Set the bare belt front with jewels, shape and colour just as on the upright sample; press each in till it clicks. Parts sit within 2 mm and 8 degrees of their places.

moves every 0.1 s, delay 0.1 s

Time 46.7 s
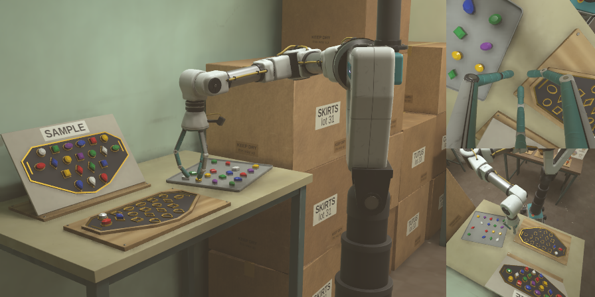C513 R479625699500600500456499410033t500477700i519511699m480512700e565539731

R542500570501496500500
R538504562501496499500
R531510549500497499500
R522516534500497499500
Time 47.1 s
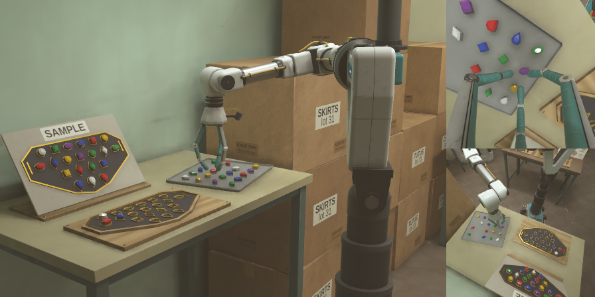C513 R493625722499600500460500408033t500477700i519511699m480512700e583536734

R514516520501498500500
R507510509
hold
hold
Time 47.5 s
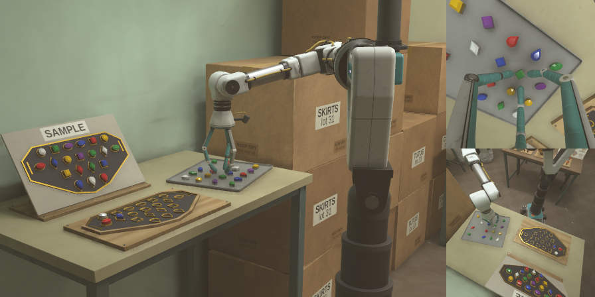C513 R499630731500600500462500407033t500477700i519511699m480512700e588536734

R501499499500500500500
hold
hold
R500505498
R500511498
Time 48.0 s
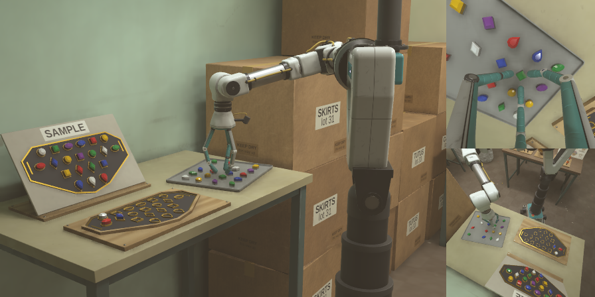C513 R499631732500600500462500407033t500477700i519511699m480512700e589536734

R500514498
R501513499
R501508499
hold
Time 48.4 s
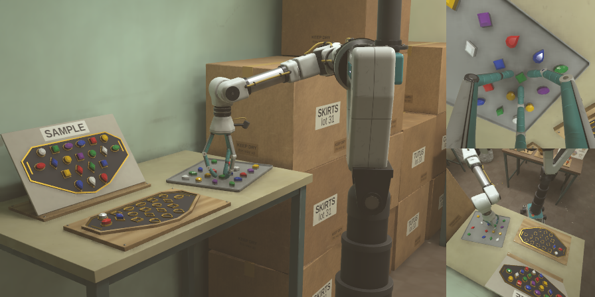C513 R499635731500600500462500407033t500477700i519511699m480512700e587537734

hold
hold
hold
Rt500507500i495497500m505497500
Rt500512500i491495500m510494500
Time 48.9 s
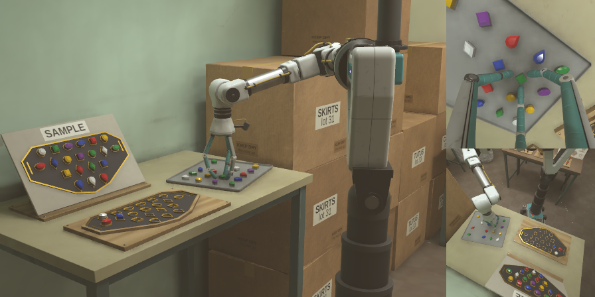C513 R499636731500600500462500407033t500477700i519511699m480512700e587537734

Rt500508500i494497500m506496500
Rt500505498i494497498m507496498
Rt500506497i492495497m509494496
R501499499i492495497
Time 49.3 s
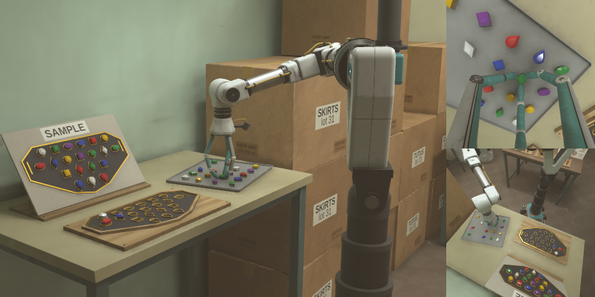C513 R499636731500600500462500407019t500485700i514508699m486509700e587537734

hold
Rt500504499i496498499m505496498
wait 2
R500485498
R498473495
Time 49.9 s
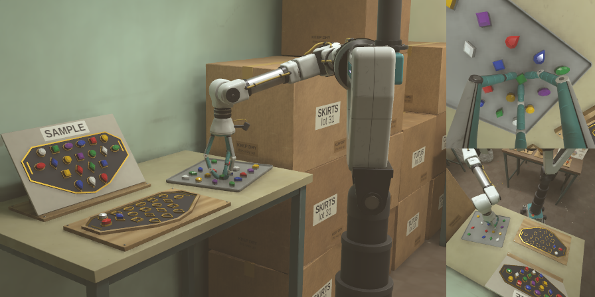C513 R499636731500600500462500407019t500485699i514508699m486509700e587537734

R489466484500499500500
R479469469500497500500
R465478453500496500500e463502498
R456487441500495500500
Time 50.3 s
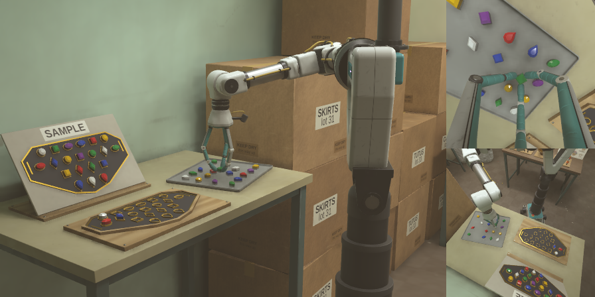C513 R496628728500600500463500407019t500485699i514508699m486509700e586536734

R451493435500495500500
R449497432500495500500
R449498431500496500500i495498498m505495498
R448498430500496500500e433508478
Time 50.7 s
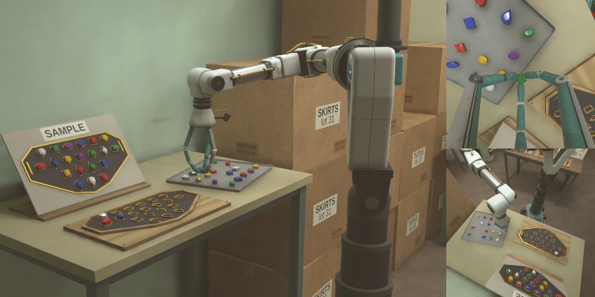C513 R480625708500600500469500405019t500485699i514508699m486509700e568538732

R449498430500495500500
R449498430500495501500
R449499430500495501500
R449499431500495501500
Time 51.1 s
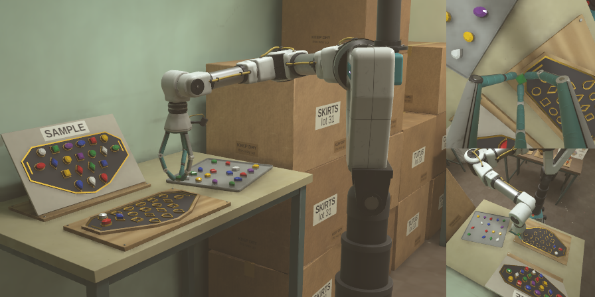C513 R463625686501600500474500404019t500485699i513508699m485508700e545541724

R448498430500495501500e437505453
R449498430500495501500e440503449
R449498430500496501500
R450499432500496501500i497497499
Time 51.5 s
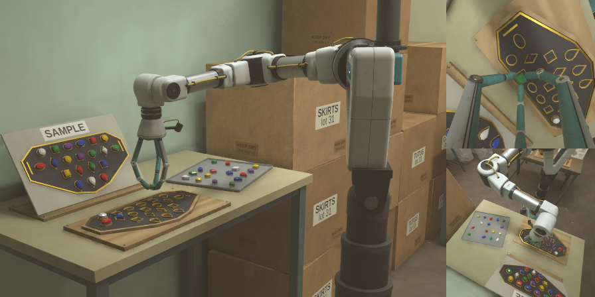C513 R445625663500600500479500402019t500485699i513508699m485508700e524543709

R454502438500496501500
R461506446500495501500i496496498m507495497
R472512460500496501500t500505498i494496498m508494497
R482516473500496501500t500506498
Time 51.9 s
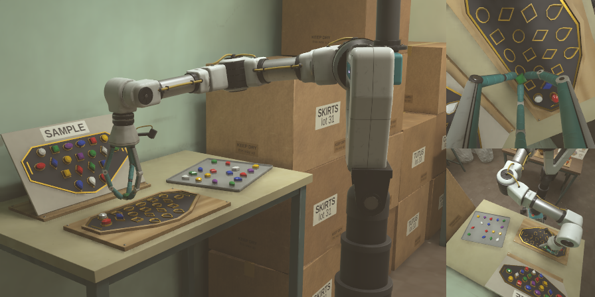C513 R430626643501600500484500401019t500484699i513507699m485508700e508545690

R491513486t500505498i495498498m506495497
R496507493t500504499i496498499m505495498
hold
hold
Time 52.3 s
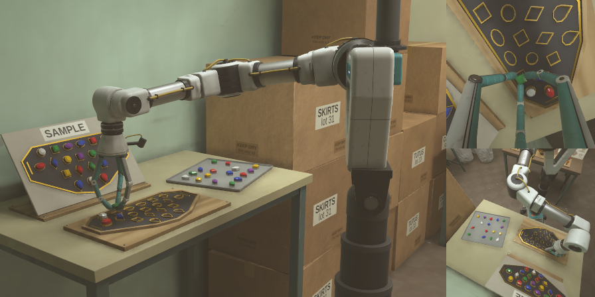C513 R425630636500600500487500401019t500484699i513507699m485508699e504547682

Rm506496498
hold
R501501499
R502504499500499500500
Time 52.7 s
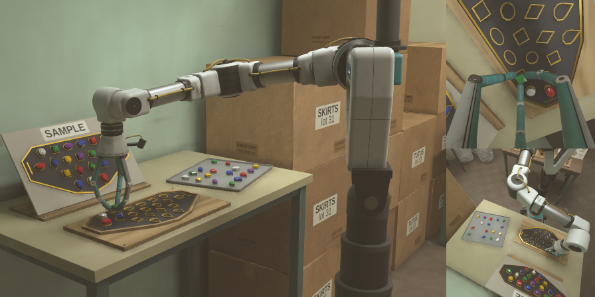C513 R424630636500600500487500401019t500484699i513507699m485508699e504548682

R502506498
R502507498e498501497
R501506499
R501503499
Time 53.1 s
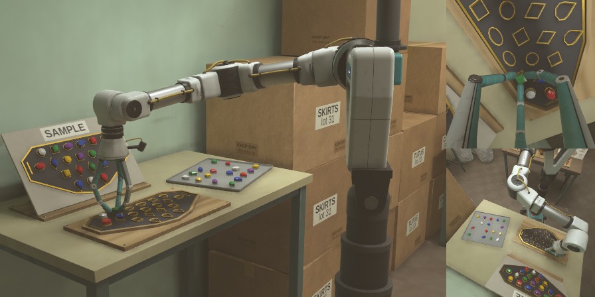C513 R425633636500600500488500401019t500484699i513507699m485508699e504548682

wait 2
R501499499t500504499i497498499m505496498
Rt500501500i499499500m502499500
R501498499t500499500i501500500m499500500
R501497499t500498500i501501500m499501500
R501492499t500498500i502501500m498501500
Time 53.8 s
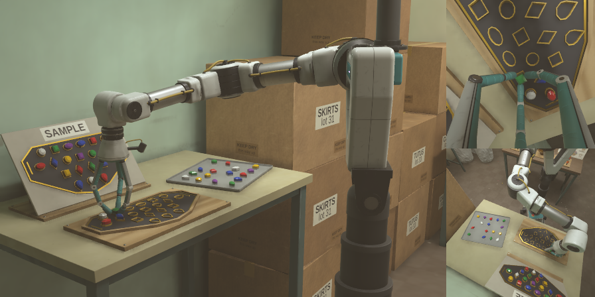C513 R425633636500600500488500401020t500483700i514507699m485509700e504548682

R502486499t500498500i502502500m498501500
R507485501t500496500i504503500m496502500
R513488504t500496500i504503500
R516493506
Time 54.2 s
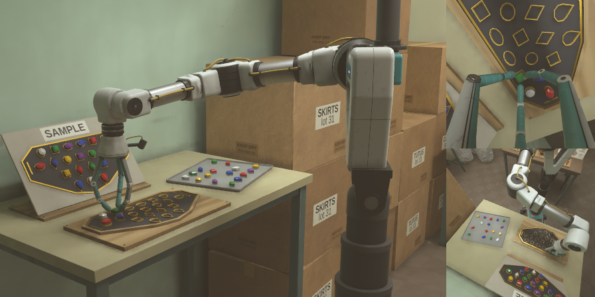C513 R425630636500600500488500401027t500480700i516509699m482510700e504547683

R515498505
R511504502
R506510500
R503512500
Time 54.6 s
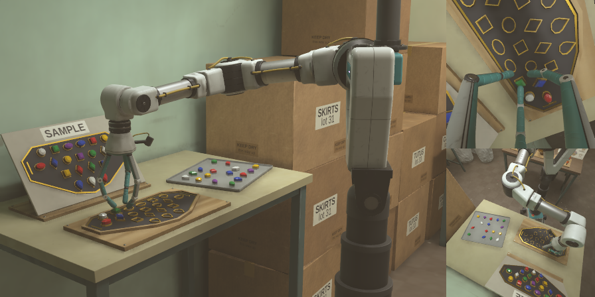C513 R430629638500600500488500401032t500477700i519511699m480511700e507547687

R502513500
R503513500
hold
Rm498502503
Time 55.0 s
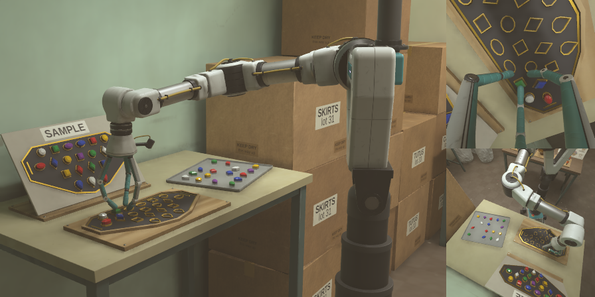C513 R429631637498600499488499401031t500477700i519511699m482510697e507548687

Rm497502504
hold
Rm496503505
R505504502
R507492506m496503506
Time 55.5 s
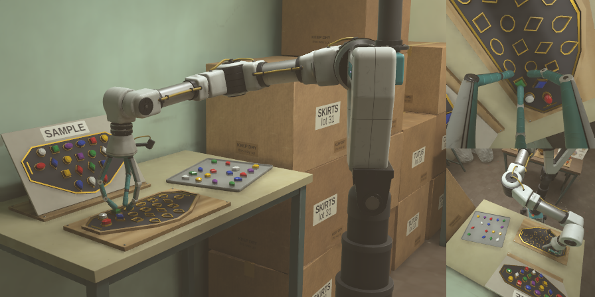C513 R429631637498600499488499401031t500477700i519511699m482510697e508548688

R515484516501499498500m496503505
R525481530501498498500m497501503e519487531
R537482545m501499499
R547487557500498499500m502498497
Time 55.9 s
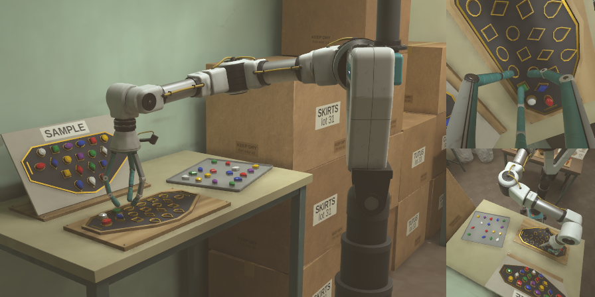C513 R433628642499600500489500401035t500477700i519511699m477514703e511546693

R553494565500498499500m503498497
R556497569500498499500
R557498570500498499500e565493552
R557498570500498500500e568491547
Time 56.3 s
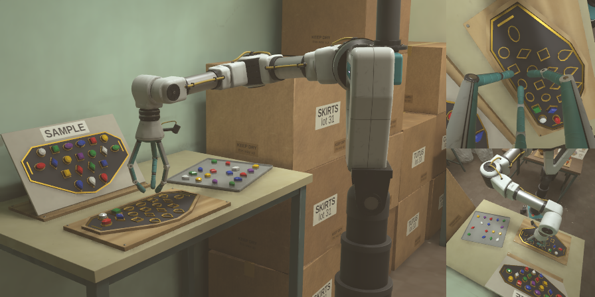C513 R449625662500600500491500400032t500477700i519511699m480512700e527544711

R557499570500498500500e569490541
R557499570501498499500
R557499570501498499500
R557499570500498499500
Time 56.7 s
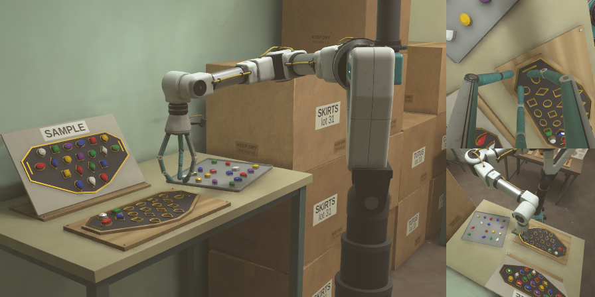C513 R467625686499600500494500400032t500477700i519511699m480512700e550540726

R556498570500498499500
R557498570500498499500
R556498570501498500500
R557498570501498500500
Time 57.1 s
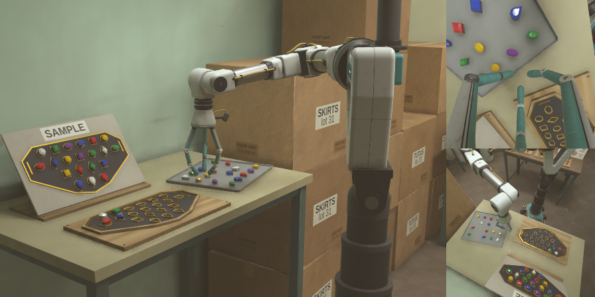C513 R486625710500600500496500400032t500477700i519511699m480512700e574538733

R557498570501497500500
R557498570
R556499571500498500500
R556499571500498500500
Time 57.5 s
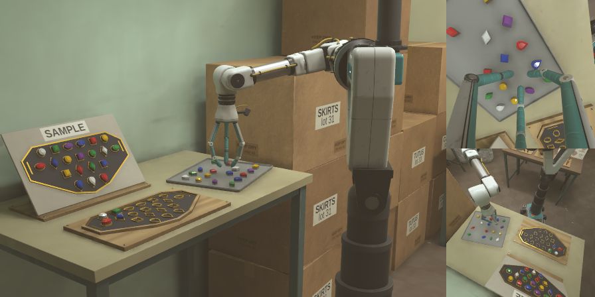C513 R504625733500600500499500400032t500477700i519511699m480512700e595533734

R553500567e538493495
R549503560501498499500e529496495
R539509547501498499500
R528516533
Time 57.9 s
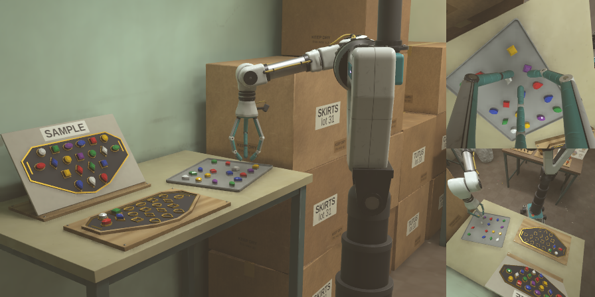C513 R521625755500600499501499400032t500477700i519511699m480512700e609530732

R516516519501499500500
R509511509
hold
hold
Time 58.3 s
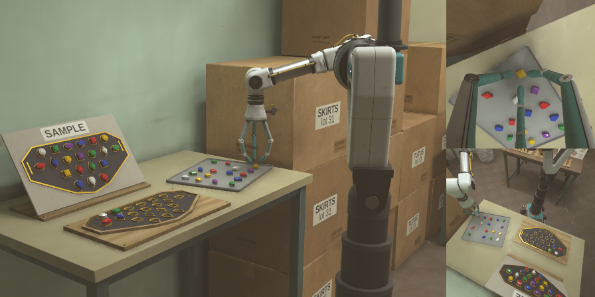C513 R528630764500600500502500400032t500477700i519511699m480512700e611530732

hold
hold
R500505498500499500500
R500511498500498500500
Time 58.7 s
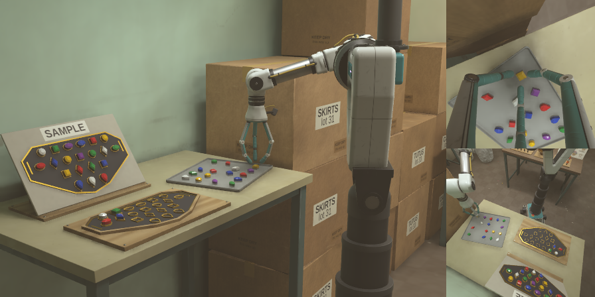C513 R529631765500600500502500400032t500477700i519511699m480512700e611530732

R500514498
R501512499
R501507499
hold
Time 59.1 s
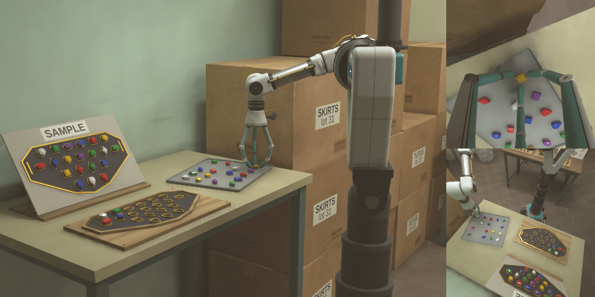C513 R529635765500600500504500400032t500477700i519511699m480512700e610530732

hold
hold
hold
Rt500506500i496497500m505497500
Rt500511500i491495500m510494500
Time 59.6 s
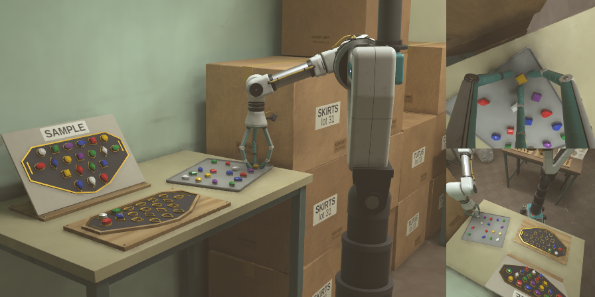C513 R529636765500600500504500400032t500477700i519511699m480512700e610531732

Rt500511500i490494500m510494500
Rt500503499i495497499m505497498
Rt500505497i493496497m508494496
Rt500503497i496498497m506495496
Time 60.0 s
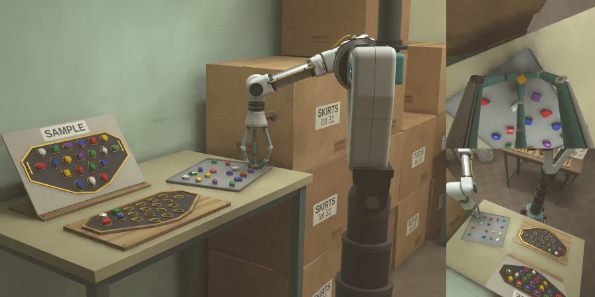C513 R529636765500600500504500400019t500484700i514508700m486509700e610530732

Ri497499498m505496497
Rm505496498
hold
hold
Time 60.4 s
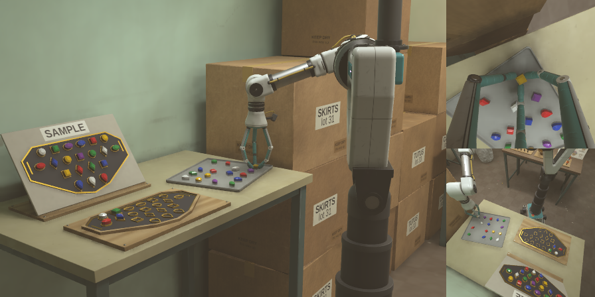C513 R529636765500600500504500400019t500484698i514508699m486509699e610531732

R500485498
R498473495
R490466482
R481469466500502500500
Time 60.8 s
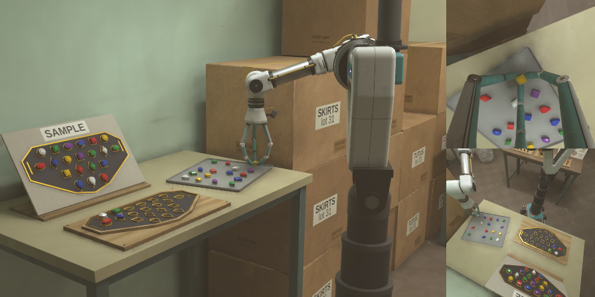C513 R528631764500600500504500400019t500484698i514508699m486509699e611530732

R469478448
R462487436500503500500
R457494428500503500500
R456497425500503500500
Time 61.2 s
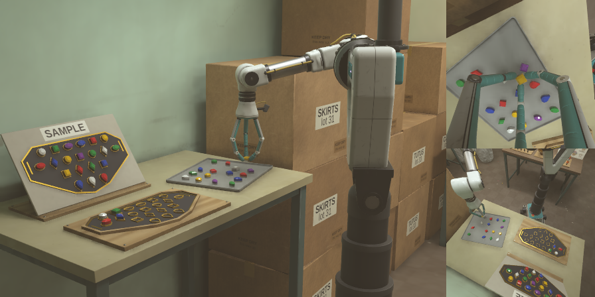C513 R518625748500600500502500400019t500484698i514508699m486509699e608530733

R455498424499503500500
R455499424499503500500
R455499424
R456499424499502500500e443512499
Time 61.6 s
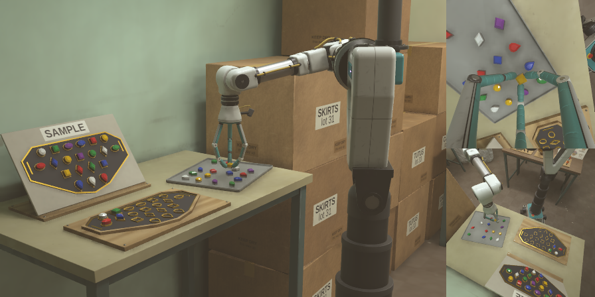C513 R503625724500600500498500400019t500484698i514508699m486509699e595533734

R456498424499503500500e441510496
R455498425500503501500t500503500i497498499m505495498e437508492
R455498424500503501500
R456498424500503501500
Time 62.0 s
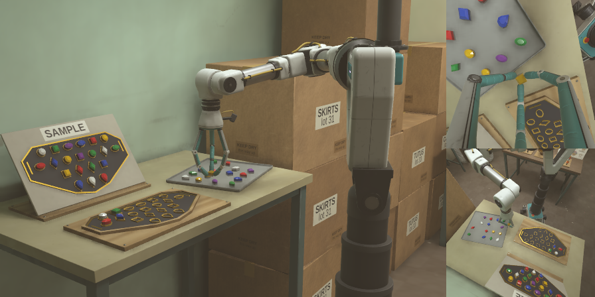C513 R488625699500600500495500400019t500484699i514508699m486508699e575537733

R456498424
R456499424499503500500
R455499424500503500500e431510467
R455499424500503500500e431507461
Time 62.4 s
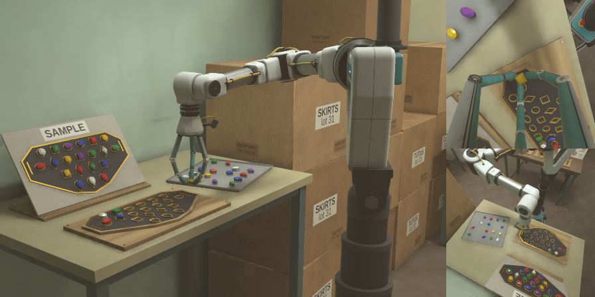C513 R473625675500600500492500400019t500483699i514507699m486508699e551541726

R455498424500503501500
R456498424
R456498424500503501500
R457499426
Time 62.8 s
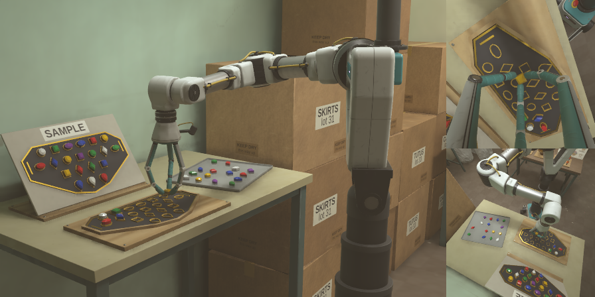C513 R457625650500600500489500401019t500483699i514507699m486508699e528544712

R460502432500503501500e452504445
R466506441499503501500
R475512456
R484516471500502501500
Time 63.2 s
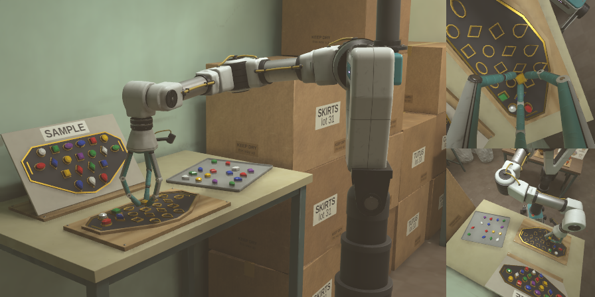C513 R444626629500600500486500401019t500483699i514507699m486508699e511545694

R492514484
hold
hold
hold
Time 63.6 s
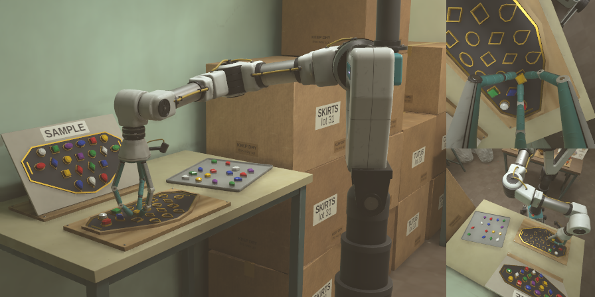C513 R441630623500600500484500401019t500483699i514507699m486508699e507548687

hold
R501502499500498500500
R501505499500496500500t500505498i498499499m504495498
R501507498500496500500
R501507498
